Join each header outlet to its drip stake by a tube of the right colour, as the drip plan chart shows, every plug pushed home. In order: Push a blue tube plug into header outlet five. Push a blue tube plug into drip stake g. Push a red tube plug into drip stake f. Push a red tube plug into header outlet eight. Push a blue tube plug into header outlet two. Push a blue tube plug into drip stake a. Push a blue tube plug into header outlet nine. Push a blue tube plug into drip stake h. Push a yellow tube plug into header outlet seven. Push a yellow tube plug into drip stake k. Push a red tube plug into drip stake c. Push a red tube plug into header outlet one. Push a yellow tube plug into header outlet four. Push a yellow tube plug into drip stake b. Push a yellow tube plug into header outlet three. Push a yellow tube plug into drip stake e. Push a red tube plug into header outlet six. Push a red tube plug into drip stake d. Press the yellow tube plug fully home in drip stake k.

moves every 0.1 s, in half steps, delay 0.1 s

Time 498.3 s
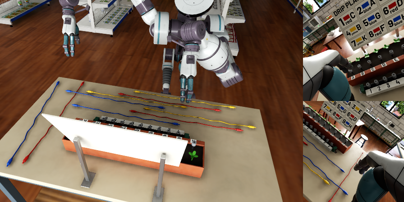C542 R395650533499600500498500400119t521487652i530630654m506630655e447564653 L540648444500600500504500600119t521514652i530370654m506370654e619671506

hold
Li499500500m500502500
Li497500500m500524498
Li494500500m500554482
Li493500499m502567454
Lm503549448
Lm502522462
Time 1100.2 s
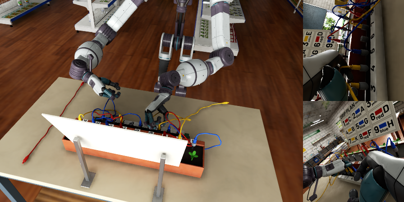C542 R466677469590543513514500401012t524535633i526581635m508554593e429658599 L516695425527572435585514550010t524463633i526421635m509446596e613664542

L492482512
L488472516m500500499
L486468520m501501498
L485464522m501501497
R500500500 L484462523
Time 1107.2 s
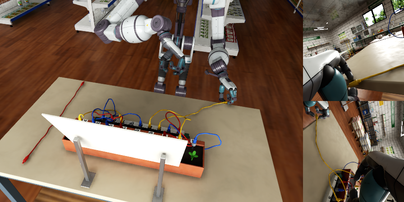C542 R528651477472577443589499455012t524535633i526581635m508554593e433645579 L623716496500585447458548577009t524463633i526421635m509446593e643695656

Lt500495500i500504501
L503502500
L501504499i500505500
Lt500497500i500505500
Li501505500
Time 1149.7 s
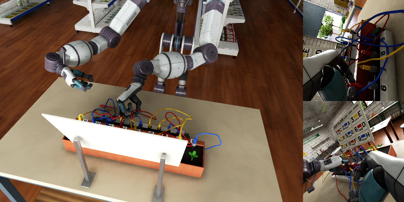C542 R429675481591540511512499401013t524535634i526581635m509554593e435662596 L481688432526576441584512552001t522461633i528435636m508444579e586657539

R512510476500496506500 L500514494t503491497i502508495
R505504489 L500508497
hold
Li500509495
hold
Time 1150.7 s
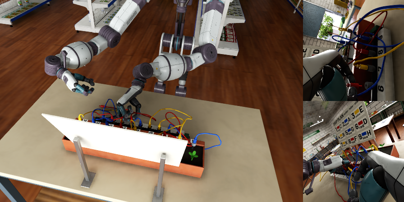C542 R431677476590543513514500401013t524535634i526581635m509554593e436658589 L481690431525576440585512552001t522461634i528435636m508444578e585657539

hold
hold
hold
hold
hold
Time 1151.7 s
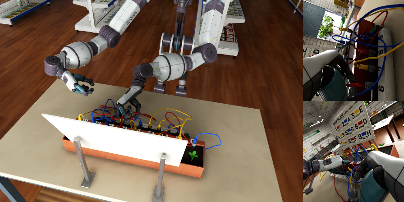C542 R430678476590543513514500401013t524535634i526581635m509554593e436658589 L481690431525576440585512552001t523461634i528435636m508444578e585657539

hold
L500506503497500500500
L499510504494500500500
L497512506493500502500t502490496m500500501
L497508506493500502500
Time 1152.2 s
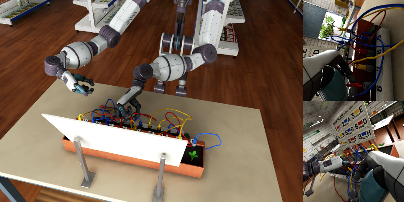C542 R430678476590543513514500401013t524535634i526581635m509554593e436658589 L481692432525575439584514552001t523461634i528435636m508444578e585658540

L499508504494500500500
L500510500
L500510497
L500510500t503491497
L500508500
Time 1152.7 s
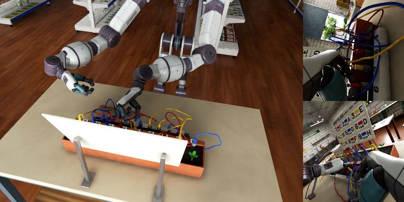C542 R430678476590543513514500401013t524535634i526581635m509554593e436658589 L480694432525573436584516551001t522461633i528435636m508444578e585660541

L500508500t503489496i502510494
Lt503488495i502512493
R501500499 Lt503486494i501513492
L503504500t504485494i501514491
Lt504483493i503516490
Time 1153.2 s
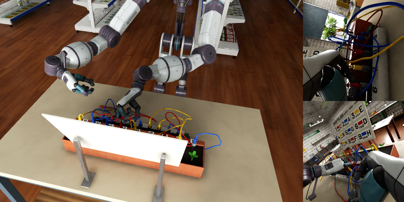C542 R431678476590543513514500401013t524535634i526581635m509554593e436658589 L480694432525573436584516551001t522461633i529435636m508444578e585660542

hold
hold
L501504499
L501508499499500499500
L501512499496500499500
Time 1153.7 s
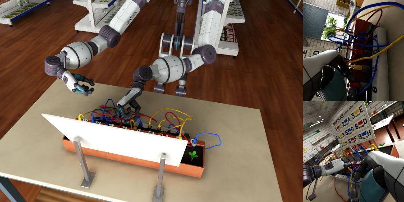C542 R431678476590543513514500401013t524535634i526581635m509554593e436658589 L480694432525573436584516551001t522460633i528435636m508444578e585660542

L503516500
L503516497
L504520496
L504522496
L504524496
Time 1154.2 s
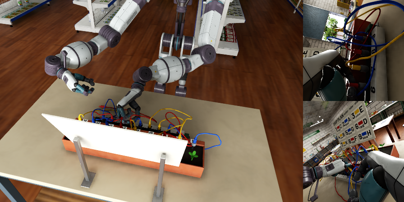C542 R431677476590543513514500401013t524535634i526581635m509554593e436657589 L480696432525572435585517551000t521460633i528435636m508444578e585661542

L504524496
L504518498
L504512498
L503508497
L504504498
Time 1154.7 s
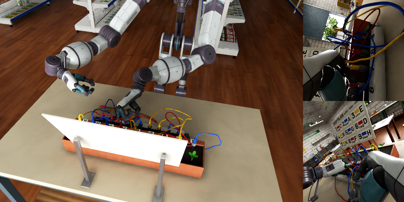C542 R431678476590543513514500401013t524535634i526581635m509554593e436658589 L480696432524572435584517551000t521460633i528435636m508444578e585661543

L503500500
L503498500
hold
hold
hold
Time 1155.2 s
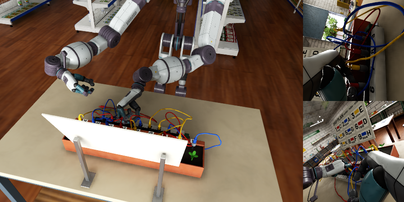C542 R431678476590543513514500401013t524535634i526581635m509554593e436658589 L480696432525572435584517551001t522460634i528435636m508444579e585661542

hold
R500502503500502503500t500502500i500498500 Li503515490
R500504503500502508500t500501499i500498499 Lt504489495i502506494m500500502
R502506504500504517500t500506497i501494497m500500497 Lt502499499i499492498m500502509
R502508504501506523500t500501500i500499500m500500501 L500498500t502504501i498485500m500501508
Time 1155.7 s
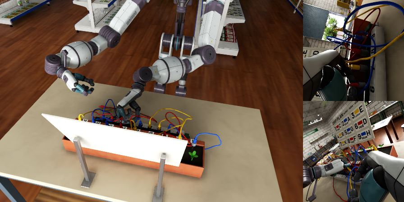C542 R430678476588547512513501401010t524536633i526579635m509554593e436658590 L480696432525572435584517551001t522460634i528434636m508444580e585661543

R502512507502508527500t500503499i500497499m500500499 L499496501t502506501i498485500m500502512
R500510506502508530500t500498501i500502502m500500502 L497494506t501506501i498488501m500499511e506496494
R500512506502510530500t500499501i500502501 L497486509t501504499i499496500m500499510
R500510506501510528500 L497478511i499500500m500498506
R503510506501508528500 L496470518i500502500
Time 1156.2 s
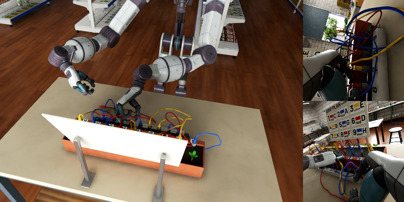C542 R430681477573568507505505400008t524538633i526579635m509554593e434663599 L480693434525571435585517551014t525466633i526417635m509445596e586661542

R503510506499508530500 L498464526m500500498
R503510506501508531500 L501458534501504499500t499499500
R504514507502508530500 L504454542501506499500t499498500m500501497
R503510506501508528500 L510448554501510499500m500501497
R503512506501508528500 L516446562503514497500
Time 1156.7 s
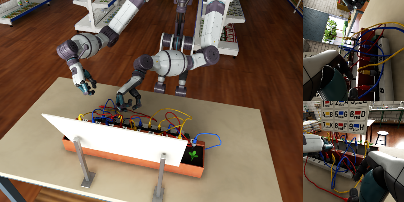C542 R430684479553585502496505400009t524537633i526579635m509554593e431666607 L480682442523571434586516548013t524465633i526419635m509445595e590662542

R503510506501510531500 L524446567504520496500m500500499
R504512504501510531500 L531448571504526493500e575492485
R504514507502508530500 L544454572505530491500e586486482
R504512504502508530500 L551454571507534493500e592480482
R504514504502508530500 L554454571507534493500e593474484
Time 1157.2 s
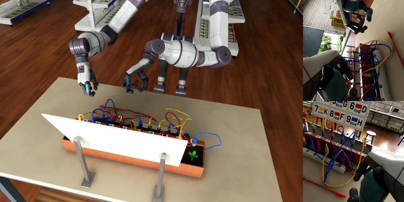C542 R429688480527596500486504401009t524537633i526579635m509554593e430668613 L488668461512572431596511527012t524465633i526419635m509446593e608662539

R504516504502508530500 L553454572507536493500e587468484
R503520503501508528500 L551454571508536491500
R501528501501506523500 L553454569508536491500
R501544496500504517500 L550456567507534493500
R500554492500502511500 L545458560507530493500
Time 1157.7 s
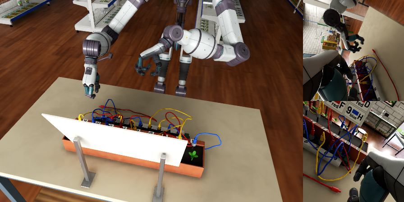C542 R429693481504600500479500402009t524537633i526579635m509554593e430669616 L501655481494574433600503495012t524465633i526419635m509446593e631654536

R500548494 L535470544506522494500
R498534496 L520480528506516497500
R497520497 L509490514
L503496503
L501502499501500499500
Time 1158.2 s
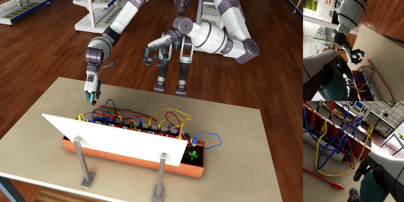C542 R428703479500600500479500402009t524537633i526579635m509554593e433672617 L507649490487576437598500480012t524465633i526419635m509446593e642647535

hold
L500500500
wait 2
L499498501
hold
L500500500
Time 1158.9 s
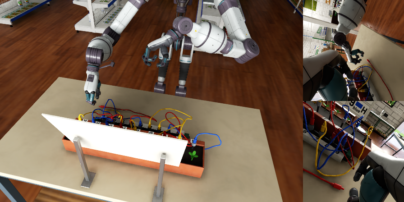C542 R428703479500600500479500402009t524537633i526579635m509554593e433672617 L507649490487577437598500480012t524465633i526419635m509446593e642647534

hold
hold
R507508498
R517518497500498500500
R525528494500494500500
R530534492500492500500
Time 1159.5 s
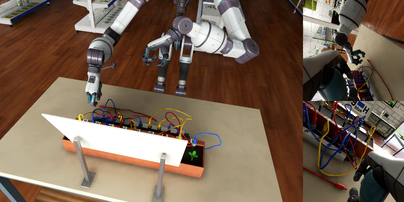C542 R431705479500600500480500402009t524537633i526579635m509554593e434672616 L507649490487577437598500480012t524465633i526419635m509446593e642647534

R522532494500494500500
R514530497
R506524500
R503522500
R500518500
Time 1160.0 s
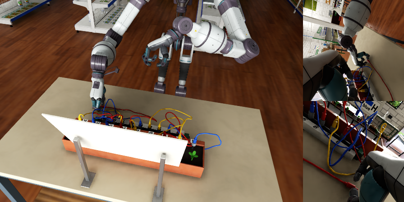C542 R435713478500600500483500401009t524537633i526579635m509554593e437674616 L507649490487576437598500480012t524465633i526419635m509446593e642647534

R500514500
hold
hold
Rt500502500i500499501
Rt500506500i500496501
Rt500505500
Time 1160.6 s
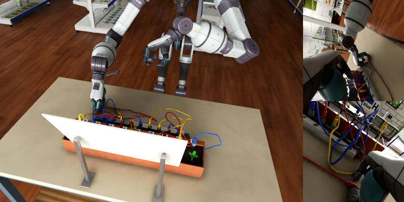C542 R435715477500600499483500401008t524538633i526579635m509554593e437675616 L507649490487577437598500480012t524465633i526419635m509446593e642647534

Rt500504500i500495500
Rt500502500i501495500
Rt500502500
Rt500498500i500501501
Rt500504497i500496498m500500498
